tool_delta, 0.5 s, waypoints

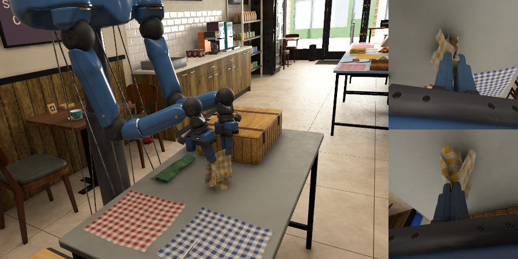R 29 516 1057, 26 96 0, -63 17 76, 3. L 96 514 1114, -3 97 -25, 63 -18 -76, 10. Base. Camera 1451, -3 34 94, 100 7 0

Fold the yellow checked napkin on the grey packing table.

R480469508500495468502 L517506498487505469496 B500500500
